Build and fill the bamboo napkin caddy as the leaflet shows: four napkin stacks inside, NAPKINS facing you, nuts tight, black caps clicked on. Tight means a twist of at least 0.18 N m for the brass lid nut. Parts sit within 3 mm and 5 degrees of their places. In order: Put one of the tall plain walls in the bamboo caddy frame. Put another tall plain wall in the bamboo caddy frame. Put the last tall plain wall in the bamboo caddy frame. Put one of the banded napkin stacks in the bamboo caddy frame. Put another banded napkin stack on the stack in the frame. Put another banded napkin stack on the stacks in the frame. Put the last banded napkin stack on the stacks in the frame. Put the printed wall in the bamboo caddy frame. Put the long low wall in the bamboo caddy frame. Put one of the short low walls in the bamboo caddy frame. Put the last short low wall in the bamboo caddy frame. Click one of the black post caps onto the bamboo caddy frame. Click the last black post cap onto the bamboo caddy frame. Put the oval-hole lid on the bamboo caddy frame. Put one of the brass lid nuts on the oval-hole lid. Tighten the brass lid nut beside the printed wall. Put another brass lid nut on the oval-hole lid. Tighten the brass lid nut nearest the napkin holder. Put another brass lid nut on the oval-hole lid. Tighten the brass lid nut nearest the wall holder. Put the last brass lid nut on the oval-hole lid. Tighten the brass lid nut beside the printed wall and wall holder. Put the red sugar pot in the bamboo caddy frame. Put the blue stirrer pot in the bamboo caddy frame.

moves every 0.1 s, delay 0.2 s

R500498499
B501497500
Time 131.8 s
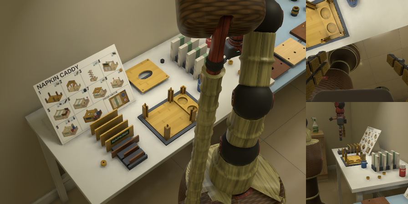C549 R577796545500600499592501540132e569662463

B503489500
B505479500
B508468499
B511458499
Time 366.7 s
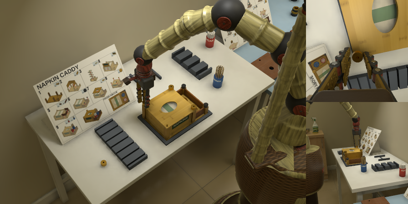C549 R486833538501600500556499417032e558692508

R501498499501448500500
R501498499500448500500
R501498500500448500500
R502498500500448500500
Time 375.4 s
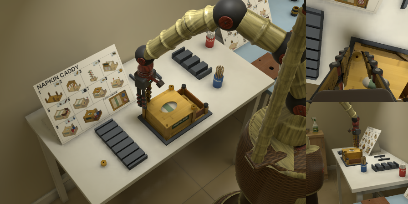C549 R487832537500600500548500588032e559691508

R502498499501449500500
R502498499501449500500
R502498499500448500500
R501498500500448500500
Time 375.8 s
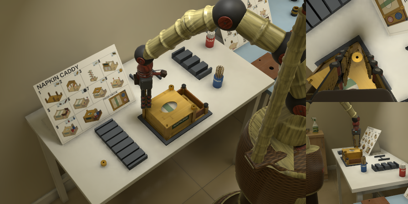C549 R487832538500600500473500596032e559691508

R501498500500448500500
R501498499500448500500
R501498499501448500500
R501498500501448500500
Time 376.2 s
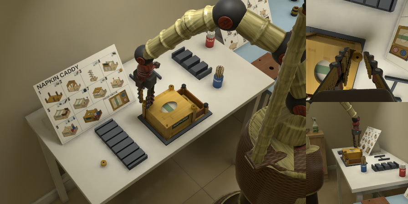C549 R487832538500600500413501549032e559691508

R502498499500452500500
R501498500500470500500
R501498500
hold
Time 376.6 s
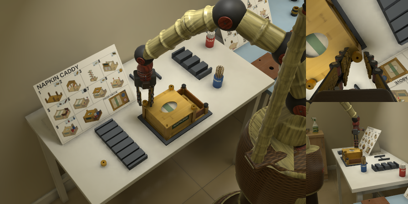C549 R487832538500600500402500480032e559691508

hold
R502498499500500500481
hold
hold
hold
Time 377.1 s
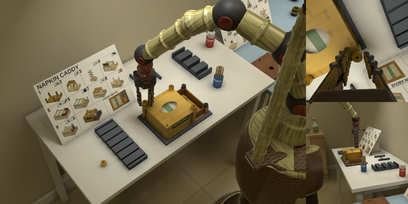C549 R487832538501600500403501476032e559691508

hold
hold
hold
hold
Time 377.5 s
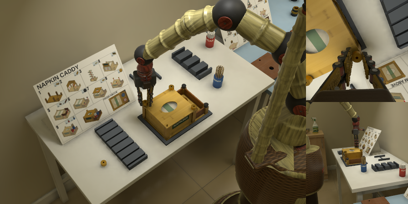C549 R487832538500600500403500477023e559691508

R502498499500512501500
R502498499500533501500
R502498499500547500500
R502498499499552500500
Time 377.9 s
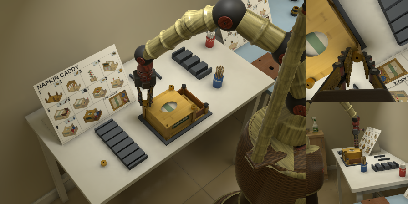C549 R487832538500600500401500490023e559691508

R502498499499553501500
R502498499500553501500
R502498499500553500500
R502498499500552500500
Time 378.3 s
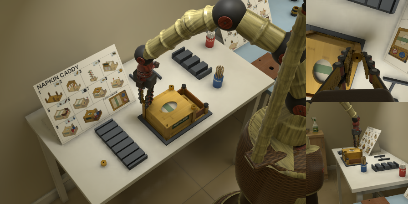C549 R487832538500600500422500562023e559691508

R502498499500552500500
R502498499499553500500
R502498499499553501500
R502498499500553501500
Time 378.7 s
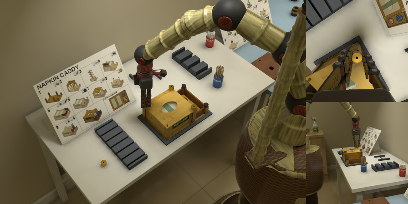C549 R487832538500600500489500599023e559691508

R502498499499552500500
R502498499499552500500
R502498499499553501500
R502498499500553501500
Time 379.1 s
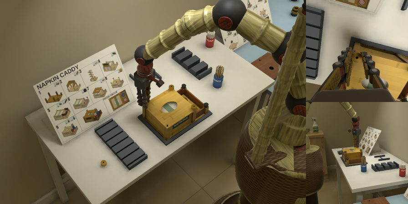C549 R487832538500600500562500578023e559691508

R501498499500553501500
R501498499499552501500
R501498499499552501500
R501498499500553501500
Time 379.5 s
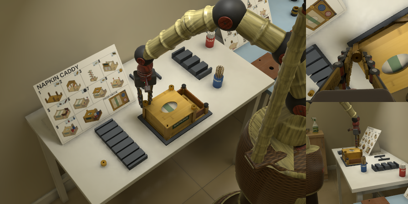C549 R487832538500600500599500510023e559691508

R501498499500553501500
R500498499500553501500
R500498499500552501500
R500498499500552501500
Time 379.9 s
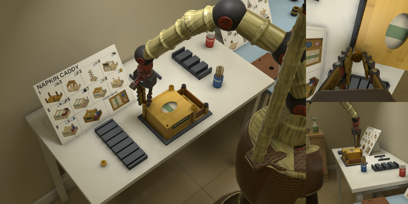C549 R487832538501600500577500437023e559691508

R500498500500553501500
R500498500500553501500
R500498500500541501500
R500498500500520501500
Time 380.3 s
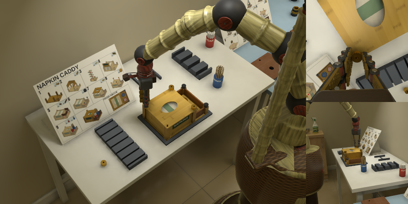C549 R487832538501600500509500400023e558692508

hold
hold
R500498500500496501510
R500498500500489501509
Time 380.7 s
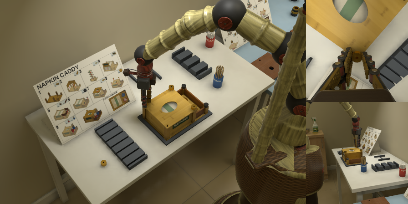C549 R487832537501600500482500402023e558692508

R500498500500472501500
R500498500500456501500
R502498499500449500500
R502497499501448500500
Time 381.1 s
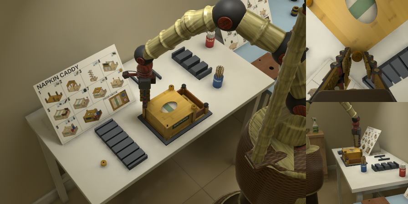C549 R486832538500600500511500401032e558692508

R502497499501448500500
R502498499500448500500
R502499499500448500500
R501498500500448500500
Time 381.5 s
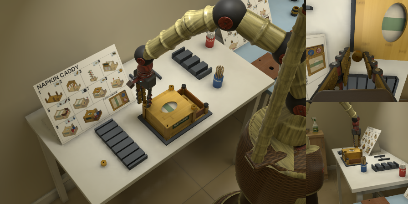C549 R487832537500600500578500437032e559691508

R501498500500449500500
R502498500500449500500
R502498499501448500500
R501498499501448500500
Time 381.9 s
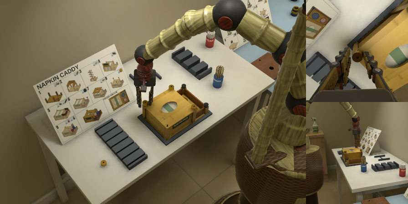C549 R487832538500600500600500509032e559691508

R501498499500448500500
R502498500500448500500
R502498500501448500500
R502498500501448500500
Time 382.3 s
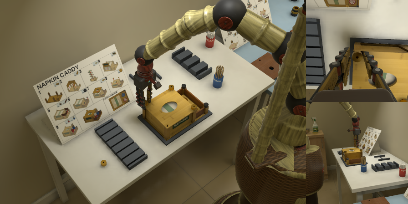C549 R487832537500600500564500577032e559691508

R501498499500449500500
R501498500500449500500
R501498500501448500500
R501498500501448500500
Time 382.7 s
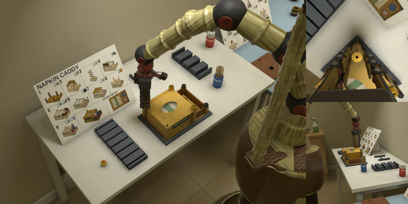C549 R487832538500600499493501600032e559691508

R501498499501448500500
R501498499500448500500
R502498499500448500500
R502498500501448500500
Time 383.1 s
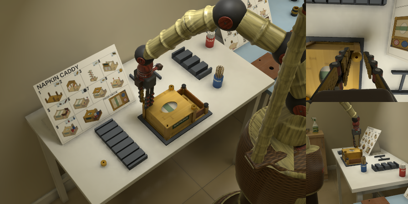C549 R487832538500600500424500565032e559691508

R501498500501449500500
R501498499500452500500
R501498499500470500500
R501498499500489500500
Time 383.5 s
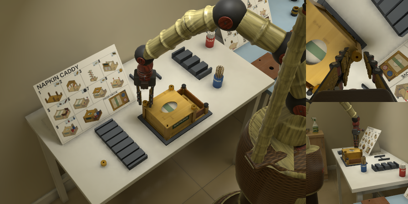C549 R487832538500600500400500494032e559691508

hold
R502498500
R502498500500501500481
hold
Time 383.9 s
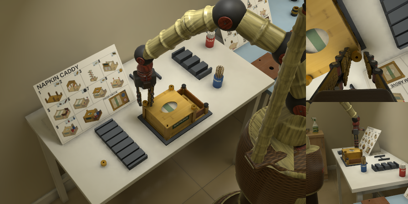C549 R487832538500600500403500476032e559692508

hold
hold
hold
hold
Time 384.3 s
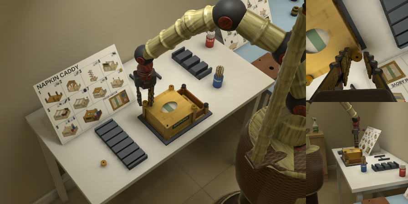C549 R487832538500600500403500477032e559692508

hold
hold
R502498499500503500500
R502498499500521500500
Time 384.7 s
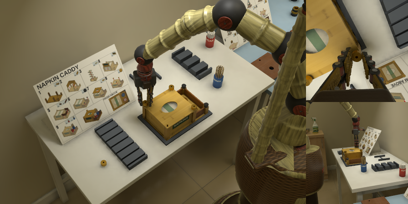C549 R487832538500600500403500477023e559692508

R502498499500541500500
R502498499500550500500
R502498499500552501500
R502498499500552501500
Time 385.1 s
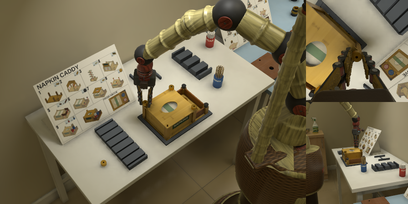C549 R487832538500600500402500517023e559691508

R502498499500552500500
R501498499500552500500
R501498499500552501500
R501498499500552501500
